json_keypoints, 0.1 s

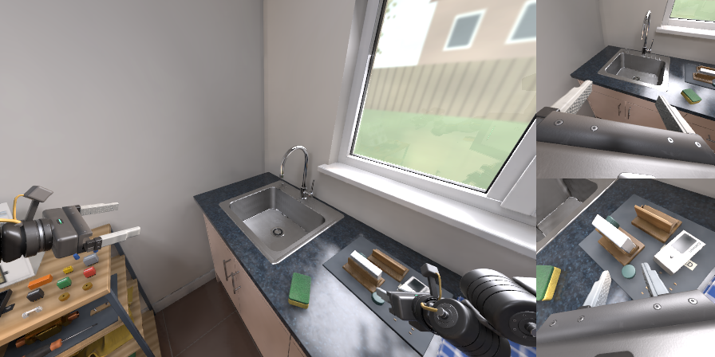R 476 -326 99, 72 3 -70, 4 -100 0, 54. L 472 404 330, 83 -44 -35, -52 -83 -19, 110. Base. Camera 141 8 629, 89 6 -45, 7 -100 0
{"right": {"points": [390.2, -329.4, 182.2, 475.0, -289.3, 98.7, 477.8, -363.0, 98.7]}, "left": {"points": [372.5, 456.7, 371.9, 438.3, 350.3, 317.4, 505.7, 458.7, 342.3]}, "base": [0.0, 0.0, 0.000]}

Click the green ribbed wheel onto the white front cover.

{"right": {"points": [391.5, -330.7, 178.3, 476.1, -290.4, 94.8, 479.0, -364.1, 94.8]}, "left": {"points": [373.2, 455.7, 372.0, 439.0, 349.4, 317.3, 506.4, 457.7, 342.3]}, "base": [0.1, 0.0, 0.000]}
